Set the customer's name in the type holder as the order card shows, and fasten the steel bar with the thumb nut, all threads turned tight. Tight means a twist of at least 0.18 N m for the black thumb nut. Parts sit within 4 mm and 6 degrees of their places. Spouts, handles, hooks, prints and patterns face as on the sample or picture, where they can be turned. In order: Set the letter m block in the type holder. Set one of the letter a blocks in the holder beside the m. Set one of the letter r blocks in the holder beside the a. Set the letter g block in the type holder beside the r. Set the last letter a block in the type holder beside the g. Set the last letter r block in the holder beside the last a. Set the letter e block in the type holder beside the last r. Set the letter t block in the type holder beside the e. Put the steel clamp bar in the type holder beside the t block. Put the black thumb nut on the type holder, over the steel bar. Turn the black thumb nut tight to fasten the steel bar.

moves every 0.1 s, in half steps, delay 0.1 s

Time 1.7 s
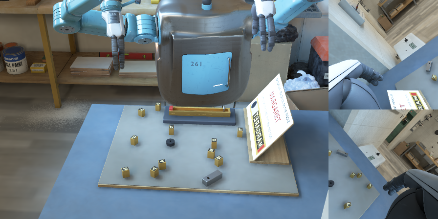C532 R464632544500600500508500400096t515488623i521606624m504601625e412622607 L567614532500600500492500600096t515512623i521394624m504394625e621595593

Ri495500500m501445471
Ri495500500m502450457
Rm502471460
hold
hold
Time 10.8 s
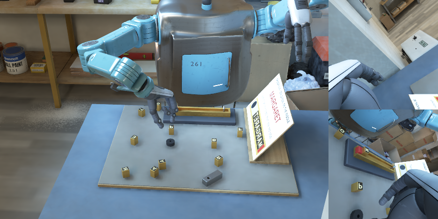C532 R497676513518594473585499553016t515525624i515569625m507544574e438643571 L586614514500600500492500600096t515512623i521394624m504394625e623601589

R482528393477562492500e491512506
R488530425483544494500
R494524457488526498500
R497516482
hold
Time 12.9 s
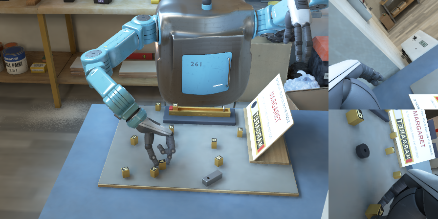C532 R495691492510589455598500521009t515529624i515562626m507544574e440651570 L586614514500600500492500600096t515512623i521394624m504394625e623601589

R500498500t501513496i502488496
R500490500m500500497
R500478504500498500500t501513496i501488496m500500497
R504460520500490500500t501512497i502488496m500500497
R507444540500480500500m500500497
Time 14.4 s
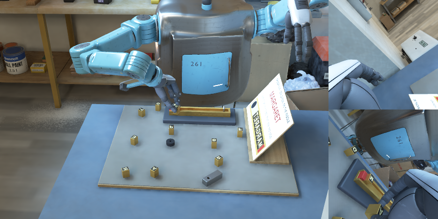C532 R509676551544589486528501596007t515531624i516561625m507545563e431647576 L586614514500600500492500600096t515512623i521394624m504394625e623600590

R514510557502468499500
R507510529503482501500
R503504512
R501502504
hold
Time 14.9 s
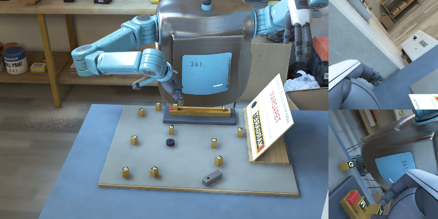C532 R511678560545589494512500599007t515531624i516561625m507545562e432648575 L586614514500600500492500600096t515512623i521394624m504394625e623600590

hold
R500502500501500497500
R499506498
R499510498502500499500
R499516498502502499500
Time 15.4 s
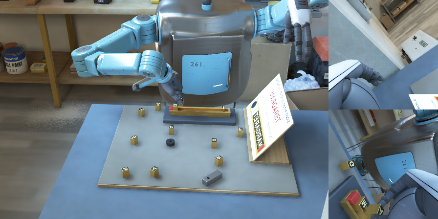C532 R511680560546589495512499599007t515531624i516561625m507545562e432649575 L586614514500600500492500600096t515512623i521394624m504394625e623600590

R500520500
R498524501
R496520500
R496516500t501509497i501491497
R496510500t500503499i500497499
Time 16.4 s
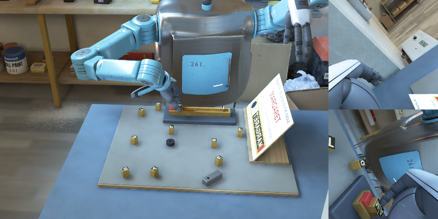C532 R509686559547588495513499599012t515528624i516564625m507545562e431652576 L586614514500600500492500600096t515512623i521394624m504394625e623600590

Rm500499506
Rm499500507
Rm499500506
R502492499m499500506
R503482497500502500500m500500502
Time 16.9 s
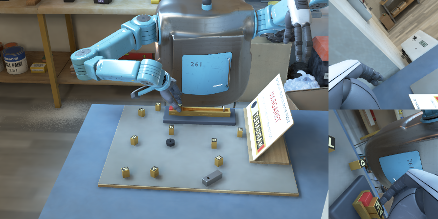C532 R509685559547588495513499599017t515524624i516569626m506544570e431652576 L586614514500600500492500600096t515512623i521394624m504394625e623600590

R510468477499510498500m500500502
R520458451499518496500m500500502e519478484
R531462419498530494500m500499503e528478478
R543476395497540493500m500500502e539486474
R549490380496548491500m500500501e545494472
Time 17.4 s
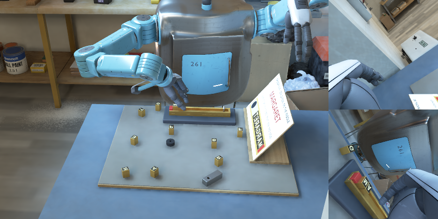C532 R516676543548586484533499594017t515524624i516569626m506544574e437648572 L586614514500600500492500600096t515512623i521394624m504394625e623600590

R553498372494550491500e551496471
R554504369493550492500e555498472
R555506371491550493500e559500475
R549518384491548493500e556508478
R542530400491542495500e555510481
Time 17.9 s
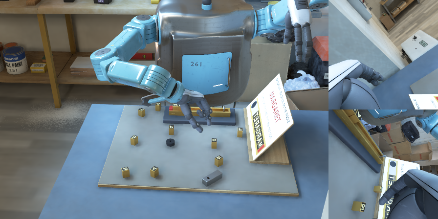C532 R530677509541582460571499571017t515524624i516569626m506544574e453648564 L586614514500600500492500600096t515512623i521394624m504394625e623600590

R530534428494528496500e541510488
R518526459495516498500
R508516482
R502506495
R499502498500502500500
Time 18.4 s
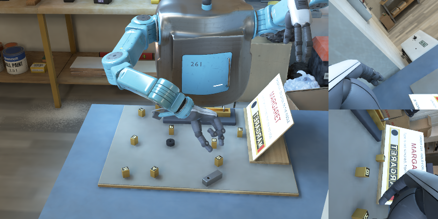C532 R534683498536580452580500560017t515524624i516569626m506544574e460649562 L586614514500600500492500600096t515512623i521394624m504394625e623600590

hold
hold
R500504500
R503510497498502501500
R505520491
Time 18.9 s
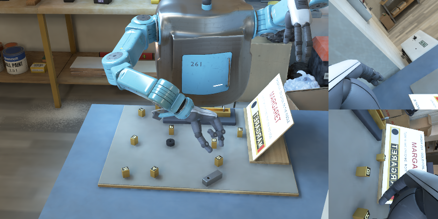C532 R534684498536580451581500559017t515524624i516569626m506544574e460650562 L586614514500600500492500600096t515512623i521394624m504394625e623600590

R508528488500502500500
R508530488
R508528488500502500500t500502501i499497500
R507522491t500504501i499495500
R506514493i500495500
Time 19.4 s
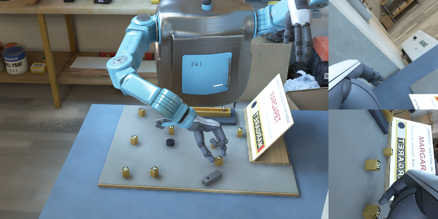C532 R536691495535580451581500558015t515526625i515567626m506544574e464653561 L586614514500600500492500600096t515512623i521394624m504394625e623600590

R503506497t500506500i500494500
Rt500506500i500494500
Rt500506500i500494500
Rt500502499i500497499
R498498501t501507498i501493498m500500499
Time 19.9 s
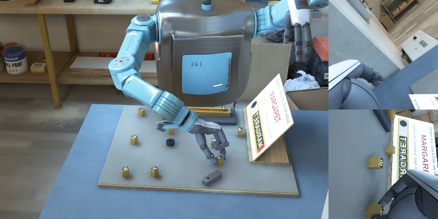C532 R536692494535580451582500558008t515530625i515562626m506544574e465654561 L586614514500600500492500600096t515512623i521394624m504394625e623600590

R498490501t501512496i502489496m500500497
R498478505500498500500t501515495i502487495
R491458525500490500500m500500497
R481442550500480500500t501514496i502486496m500500497
R468446583500468500500m500500497e434480517
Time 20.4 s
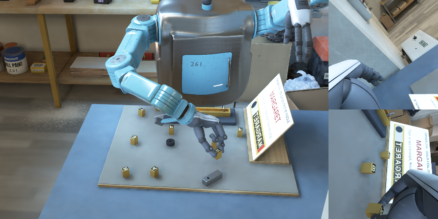C532 R535683500538580453577500564006t515532624i515561625m506544571e460651562 L586614514500600500492500600096t515512623i521394624m504394625e623600590

R458462611500458500500m500500497e421488524
R453480626500454500500e420502531
R452494630502450499500m500500497e428510535
R451500631502448499500e436512534
R452502630503450501500e443512535
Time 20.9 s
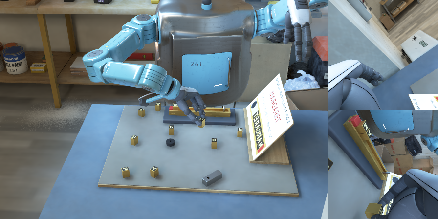C532 R522678536555579474541501591006t515531624i515561626m506544566e439651570 L586614514500600500492500600096t515512623i521394624m504394625e623600590

R456502623503452501500m500500497e451508534
R460500612502456499500e460504531
R470502583502468499500
R481502550503478501500
R492500524
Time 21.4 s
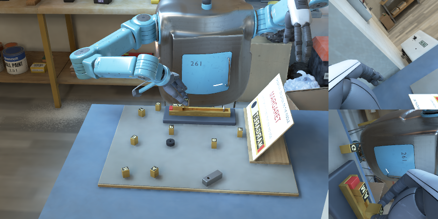C532 R514678559560580492513501599006t515531624i515561626m506544564e430652577 L586614514500600500492500600096t515512623i521394624m504394625e623600590

hold
hold
hold
R501504497502496499500
R501506497504494499500
R501512497506492500500
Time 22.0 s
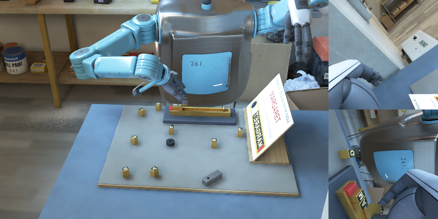C532 R514679559560580495510499599006t515531624i515561626m506544564e431653577 L586614514500600500492500600096t515512623i521394624m504394625e623600590

R501516497506492500500
R501520497
R500524500
R498522501
R496516500t501511497i502489496
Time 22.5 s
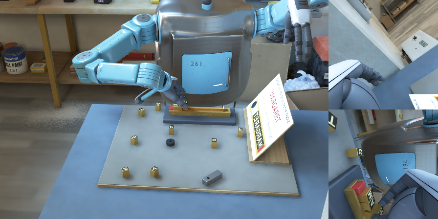C532 R514684559560580499507496600006t515531624i515561626m506544564e432656576 L586614514500600500492500600096t515512623i521394624m504394625e623600590

R494510500t500504499i500496499
R496506500t500499500i500501500
Rt500499500i500501500
Rt500498500i500502500
Rt501497500i500502500
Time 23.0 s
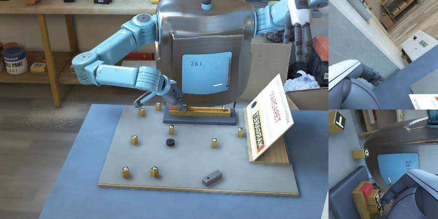C532 R513686559560580499507496600010t514529624i515564626m506544564e431656577 L586614514500600500492500600096t515512623i521394624m504394625e623600590

Rt501494500i500506500m500500502
Ri500506499m500499505
Rt500497500m500499504
Rm500499507
Rm500500506
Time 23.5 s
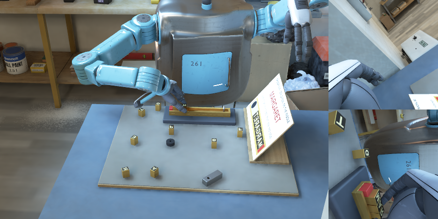C532 R513686559560580499507496600017t515524624i515570625m506543570e432656577 L586614514500600500492500600096t515512623i521394624m504394625e623600590

R498494501
R498488501501500502500i500499500
R490474508500504511500m500500502
R477460518501510523500e488460503
R456458530504516543500e483448507
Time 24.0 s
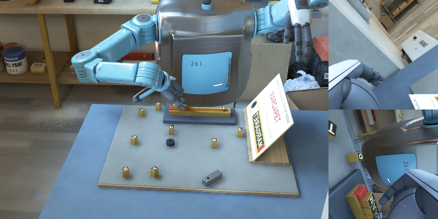C532 R511681561553584497510497599017t515524624i515569625m506543574e430652577 L586614513500600500492500600096t515512623i521394624m504394625e623600590

R440470543509524561500e485448510
R436492545510526565500e487458511
R443514540510522558500
R459522527511516543500
R478518515508508525500
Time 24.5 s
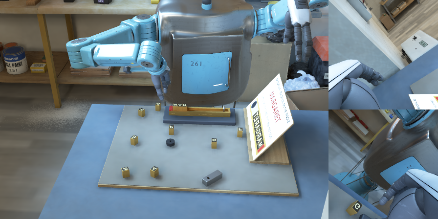C532 R494680571505600499531499595017t515524624i515569625m506543574e427643579 L586614514500600500492500600096t515512623i521394624m504394625e623600590

R490510508503504512500
R497504503
hold
hold
R500506500
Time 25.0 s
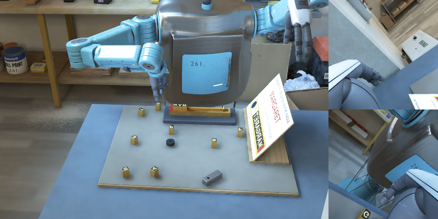C532 R493682572500600500533500595017t515524624i515569625m506543574e427644579 L586614514500600500492500600096t515512623i521394624m504394625e623600590

R500512500501500497500
R496520501
R494528502
R494534502
R496532501t500503500i500498500
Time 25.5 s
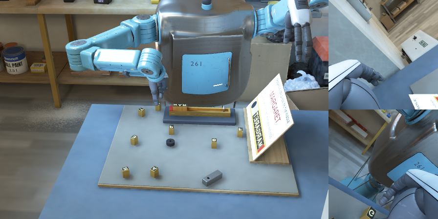C532 R492688572501600501533499595017t515524624i515569625m506543574e426647581 L586614514500600500492500600096t515512623i521394624m504394625e623600590

R496524501t500505500i500496500
R498514501t500505500
R498506501t500505500i500496500
Rt500505500i500496500
Ri500496500
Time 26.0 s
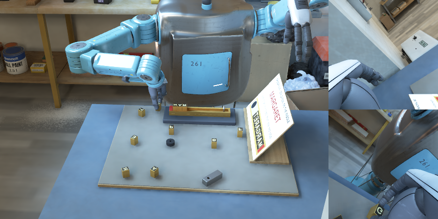C532 R491691572501600500533499595008t515531625i515564625m507543574e425648581 L586614514500600500492500600096t515512623i521394624m504394625e623600590

R500500500t500499500i500496500
Rt500503499i500498499
R500492500t501508498i501494498m500500498
R502480499500498500500t501514496i501490497m500500497
R514460492500496500500t501514496i502489497
R530444484500494500500i502488496m500500497e533470470 L500500500
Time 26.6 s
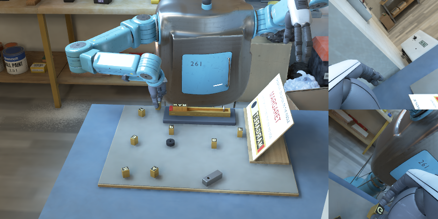C532 R491688572501600500532499595005t516532624i515563625m507543572e427647580 L586614514500600500492500600096t515512623i521394624m504394625e623600590

R555432472500488500500m500500497
R579432460500480500500m500500497
R592450455500476500500m500500497
R594474454500478500500e611480448
R574502464500482500500m500500497e587492466
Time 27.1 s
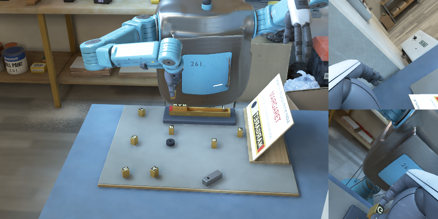C532 R510673563501600501517499599005t515532624i516562625m507543568e450639565 L586614514500600500492500600096t515512623i521394624m504394625e623600590

R551522476499488498500e558506479
R525528488499494498500m500500497
R509520494
R500510500
Rm500501498
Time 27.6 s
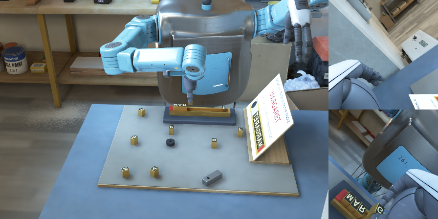C532 R519677558501600501509499600005t515532624i516562625m507543565e458641562 L586614513500600500492500600096t515512623i521394624m504394625e623600590

hold
hold
R500502500
R499504498
R499510498500502500500
R499516498
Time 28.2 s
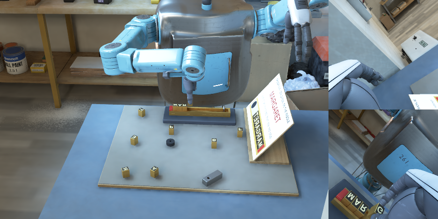C532 R519679558501600501510499600006t515532624i516562625m507544563e458642562 L586614514500600500492500600096t515512623i521394624m504394625e623600590

R500522500
R498524501502500499500
R496520501
R496516500t501510497i501491497
R496510500t500503499i500497499
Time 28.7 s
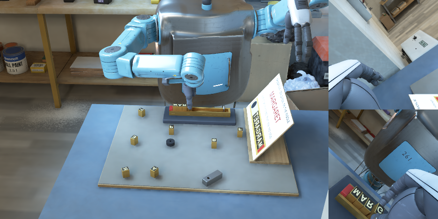C532 R519684558502600502510498599006t515532624i516562625m507544563e457645563 L586614513500600500492500600096t515512623i521394624m504394625e623600590

Rt500499500i500501500
R498502501t500498500i500501500
Rt500498500i500502500
Rt500498500i500502500
Rt500494500i500505500m500500502
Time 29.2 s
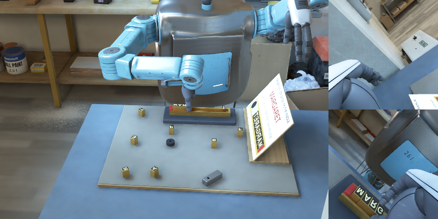C532 R518685558502600502510498599009t515530624i515565625m507544563e457645563 L586614514500600500492500600096t515512623i521394624m504394625e623600590

Ri500504500m500499506
Rm500498507
Rm500499507
R499496498500502500500m499500506
R499490498500504500500m500500502
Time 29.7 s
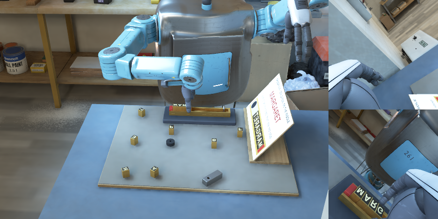C532 R518685558502600502510498599016t515525624i515569625m507543571e456645563 L586614514500600500492500600096t515512623i521394624m504394625e623600590

R495480487500518500500m500500502
R489472472500538500500m500501502e475480508
R482476455499562498500e452482519
R476488439497586497500e436492527
R470496430497600497500e429498532
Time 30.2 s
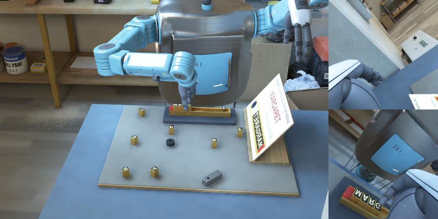C532 R515680549503600500552499585017t515524624i515569625m506544574e447642566 L586614514500600500492500600096t515512623i521394624m504394625e623600590

R470500428497604497500e428498537
R471500426496604500500e436496538
R471500426496604500500e443492540
R471500427496606500500e452486536
R473500427494606500500e466478528
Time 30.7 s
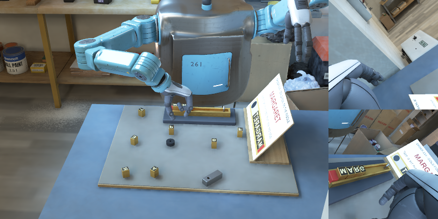C532 R507680529501600495600500505017t515524624i515569625m506544574e432640576 L586614514500600500492500600096t515512623i521394624m504394625e623600590

R473500427494604502500
R473498425494604502500
R474500424496606501500
R474502424497606503500
R474500424496606506500e547468471
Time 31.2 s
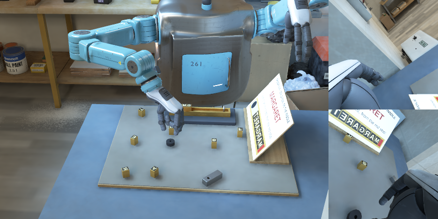C532 R500680511494600495568500427017t515524624i515569625m506544574e432634577 L586614514500600500492500600096t515512623i521394624m504394625e623600590

R474500424496606506500
R474498422496606506500
R471500421498606507500
R474504429500600506500e617494452
R478506438500588506500
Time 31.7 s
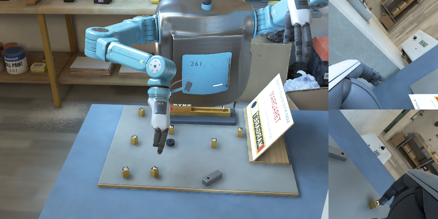C532 R491680489489599505470501405017t515524624i515569625m506544574e454630565 L586614513500600500492500600096t515512623i521394624m504394625e623600590

R484506455500564506500
R492508475500536504500
R498506490499516503500
hold
R500502500501502502500
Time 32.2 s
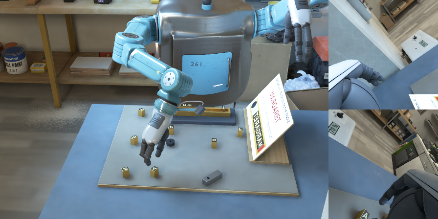C532 R489681482489599508441500419017t515524624i515569625m506544574e470632561 L586614514500600500492500600096t515512623i521394624m504394625e623600590

hold
hold
R501500502
R501504502
R501510502
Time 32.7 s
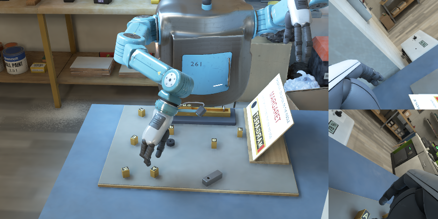C532 R489681483489599508440500420017t515524624i515569625m506544574e470633561 L586614514500600500492500600096t515512623i521394624m504394625e623600590

R503522501500502500500
R503530501
R503534501500502500500
R500534500t500503500i500499500
R500526500t500505500i500496500
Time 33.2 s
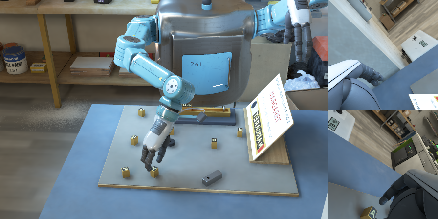C532 R489689483489599509439500420017t515525624i515569625m506544574e470637560 L586614514500600500492500600096t515512623i521394624m504394625e623600590

R500516500
R500508500t500504500
Rt500504500i500496500
Rt500504500
Rt500504500i500496500
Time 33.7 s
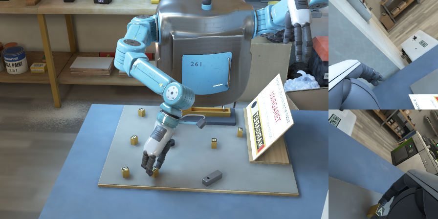C532 R489691483489599509439500421008t515531625i516564625m506544574e470638560 L586614514500600500492500600096t515512623i521394624m504394625e623600590

R500498500t500501500i500499500
R500490500t500505498i500495498m500500499
R501478502t501510497i501490497m500500497
R506458515500498500500t501513496i502488496
R515442533500494500500m500500497e474456510
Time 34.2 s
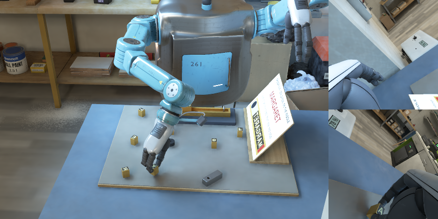C532 R490687484489599509440500420006t515532624i515563625m506544572e469635561 L586614513500600500492500600096t515512623i521394624m504394625e623600590

R528430560500488500500m500500497
R538430586500482500500m500500497
R546446606502478499500m500500497
R552464617502476499500e454462525
R554482621502476499500m500500497
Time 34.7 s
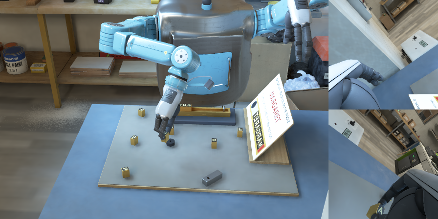C532 R500672507487599505454499411005t515533624i516563625m506544568e456623566 L586614513500600500492500600096t515512623i521394624m504394625e623600590

R554494621502476499500
R554500621503476501500
R554502621503476501500m500500497e504484505
R556504620502476499500e517470506
R555510618502476499500e533460506
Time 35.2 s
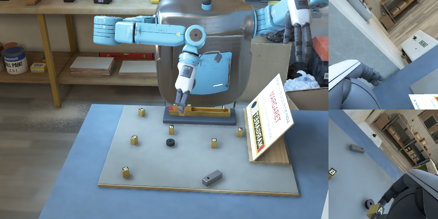C532 R516671542486599502477499403006t515533624i516563625m507544564e454617569 L586614514500600500492500600096t515512623i521394624m504394625e623600590

R547524604503480501500m500501498e539472500
R537532584503484501500e540490493
R524530555504488499500
R514518529
R507510512502498499500
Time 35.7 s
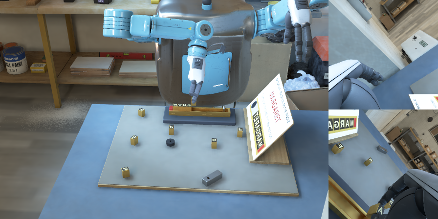C532 R523678558486599501488500401006t515533624i516563625m507545562e462614568 L586614514500600500492500600096t515512623i521394624m504394625e623600590

hold
hold
hold
R500502500
R503504501499502503500
R503510501498502505500e519494499
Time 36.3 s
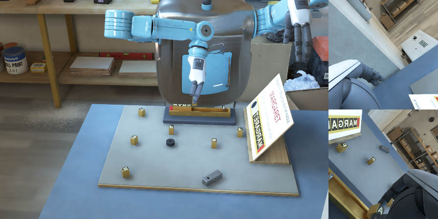C532 R523678558486599502488500401006t515533624i516563625m507545562e464615567 L586614514500600500492500600096t515512623i521394624m504394625e623600590

R503516501498502505500e522492500
R503520501500502504500e520490501
R500522500e515496500
R498520501e508502499
R496518501t501509498i501492498e499502498
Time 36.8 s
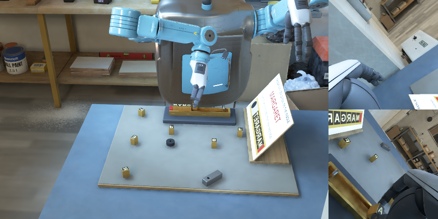C532 R523684559482598501486498401006t515533624i516563625m507545562e468613567 L586614514500600500492500600096t515512623i521394624m504394625e623600590

R496510500t500503499i500497499e497504499
R496504500t500499500i500501500e496502500
Rt500498500i500501500
Rt500498500i500502500
R500500500t500498500i500502500
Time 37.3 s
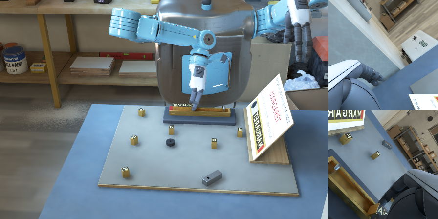C532 R523685559482598501487499401009t515530624i516565625m507545562e467614567 L586614514500600500492500600096t515512623i521394624m504394625e623600590

Rt500497500i500504500
Rt500495500i500503500m500499503
Rm500498507
Rm500499508
R500494500t500498500i499501500m500499507
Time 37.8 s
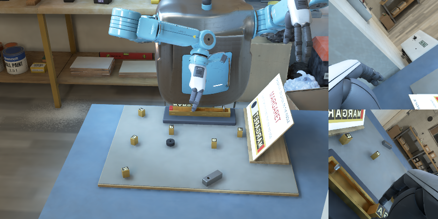C532 R523685559482598501486499401015t515525624i516568625m507543568e467614567 L586614514500600500492500600096t515512623i521394624m504394625e623600590

R497484497500502500500m500500505
R484470481499508498500m500500502
R469458460498516494500m500500502
R449462436499528492500
R431474413497538488500m500501502
